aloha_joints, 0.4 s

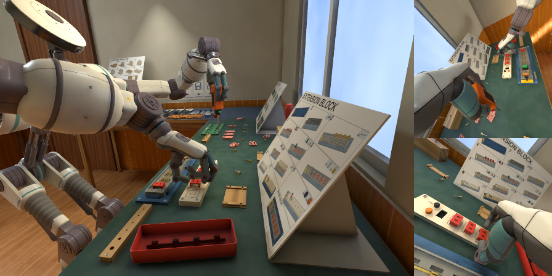R joints -38 134 63 119 51 -60 83, 745 -118 30, 4 0 -100, 99 9 4, 21, tips 24 29 133, 25 87 136, 9 54 93. L joints 110 64 -50 108 96 -81 -7, 703 288 241, -1 0 -100, -64 77 1, 36, tips 21 -29 153, 30 -85 154, 6 -86 154. Torso joints 278. Base. Camera 975 -629 329, -32 90 -28, 95 32 -6
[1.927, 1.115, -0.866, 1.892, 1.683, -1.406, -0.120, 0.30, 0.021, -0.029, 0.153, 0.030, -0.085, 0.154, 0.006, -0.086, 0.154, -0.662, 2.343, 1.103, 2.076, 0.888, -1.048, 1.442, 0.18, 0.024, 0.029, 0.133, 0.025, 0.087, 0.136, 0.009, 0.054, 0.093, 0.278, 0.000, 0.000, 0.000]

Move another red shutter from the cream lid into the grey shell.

[1.928, 1.114, -0.866, 1.892, 1.683, -1.408, -0.119, 0.18, 0.025, -0.060, 0.144, 0.029, -0.066, 0.149, 0.006, -0.074, 0.150, -0.662, 2.342, 1.103, 2.076, 0.888, -1.048, 1.442, 0.10, 0.024, 0.034, 0.133, 0.027, 0.077, 0.136, 0.009, 0.054, 0.093, 0.278, 0.000, 0.000, 0.000]
